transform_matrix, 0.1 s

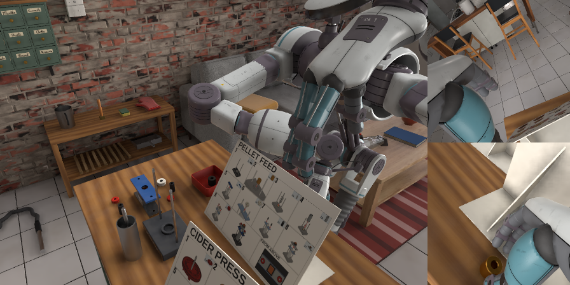R 379 277 49, -1 1 -100, 92 39 0, 48, tips 22 24 153, 34 92 155, 9 92 155. L 679 524 576, 0 0 -100, -98 -19 0, 119, tips 21 14 152, 30 -130 154, 6 -130 154. Base. Camera 989 773 793, -40 -76 -51, -87 48 -3
right matrix: -0.394 0.919 -0.007 0.379 0.919 0.394 0.015 0.277 0.016 -0.001 -1.000 0.049; gripper: 0.048; thumb: 0.022 0.024 0.153; index: 0.034 0.092 0.155; middle: 0.009 0.092 0.155
left matrix: 0.195 -0.981 0.000 0.679 -0.981 -0.195 -0.001 0.524 0.001 0.000 -1.000 0.576; gripper: 0.119; thumb: 0.021 0.014 0.152; index: 0.030 -0.130 0.154; middle: 0.006 -0.130 0.154
base: 0.000 0.000 0.000

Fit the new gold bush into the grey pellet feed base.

right matrix: -0.394 0.919 -0.003 0.379 0.919 0.394 0.020 0.276 0.020 0.005 -1.000 0.039
